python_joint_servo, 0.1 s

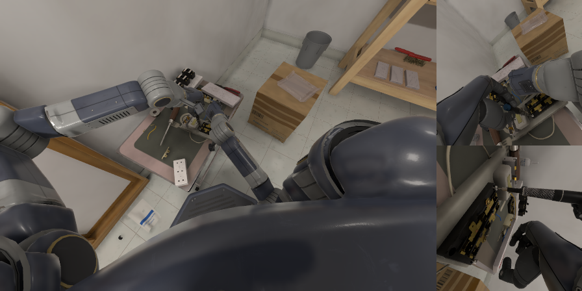R joints 76 -1 -96 104 -38 -52 -26, 513 -174 524, 47 -66 -59, 82 58 0, 13, tips 18 27 106, 18 67 108, 7 44 74, -10 40 66, -21 39 59. L joints 21 85 -93 98 61 -56 37, 470 -53 618, 2 1 -100, -68 74 -1, 5, tips 11 -36 124, 23 -53 125, 7 -59 126, -10 -43 56, -22 -42 51. Torso joints 243. Camera 91 -19 1083, 42 -14 -90, -31 -95 0
right.servo_j([1.321, -0.025, -1.684, 1.819, -0.665, -0.913, -0.445])
right.gripper.move(0.013)
right.move_thumb(0.018, 0.027, 0.106)
right.move_index(0.018, 0.067, 0.108)
right.move_middle(0.007, 0.044, 0.074)
right.move_ring(-0.010, 0.040, 0.066)
right.move_little(-0.021, 0.039, 0.059)
left.servo_j([0.364, 1.478, -1.629, 1.711, 1.073, -0.986, 0.646])
left.gripper.move(0.005)
left.move_thumb(0.011, -0.036, 0.124)
left.move_index(0.023, -0.053, 0.125)
left.move_middle(0.007, -0.059, 0.126)
left.move_ring(-0.010, -0.043, 0.056)
left.move_little(-0.022, -0.042, 0.051)
torso.move(0.243)

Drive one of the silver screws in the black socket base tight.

right.servo_j([1.328, -0.035, -1.684, 1.822, -0.664, -0.910, -0.459])
right.move_ring(-0.010, 0.041, 0.066)
left.servo_j([0.251, 1.478, -1.629, 1.734, 0.865, -1.247, 1.160])
left.gripper.move(0.000)
left.move_thumb(0.015, -0.051, 0.119)
left.move_index(0.022, -0.049, 0.124)
left.move_middle(0.006, -0.049, 0.122)
left.move_ring(-0.011, -0.043, 0.056)
left.move_little(-0.021, -0.041, 0.051)
torso.move(0.242)
